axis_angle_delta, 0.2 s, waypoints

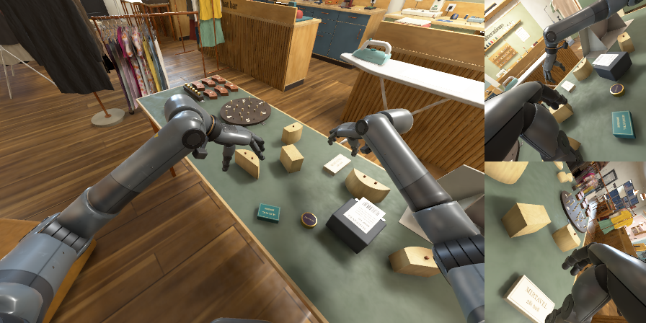R 710 -360 133, 21 -26 -94, 77 64 0, 76, tips 17 1 124, 28 93 125, 6 93 124, -17 93 121. L 525 20 227, 8 -14 -99, -39 91 -16, 96, tips 17 11 123, 29 -102 125, 6 -105 124, -18 -105 121. Base. Head 3 46. Camera 131 4 626, 70 3 -72, 5 -100 0

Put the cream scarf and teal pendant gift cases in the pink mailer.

right position: 0.3 -0.7 -4.9; rotation: -0.84 -0.13 0.52 1.0; gripper: 7.6; thumb: 0.0 0.0 0.0; index: 0.0 0.0 0.0; middle: 0.0 0.0 0.0; ring: 0.0 0.0 0.0
left position: -1.1 -2.5 -1.7; rotation: 0.03 0.02 -1.00 9.5; thumb: 0.0 -0.1 0.0; index: 0.0 -0.1 0.0; middle: 0.0 0.0 0.0; ring: 0.0 0.0 0.0
base: 0.0 0.0 0.0
